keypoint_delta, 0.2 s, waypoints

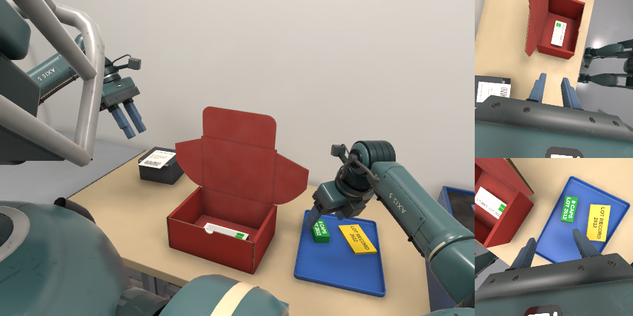R 204 444 614, -18 90 39, 91 0 41, 72. L -240 303 763, 46 87 -18, -38 1 -92, 31. Base. Camera 561, 1 44 90, 100 -2 0

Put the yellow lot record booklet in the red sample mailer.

R542517518509500518517500494 L500500500 B500500500
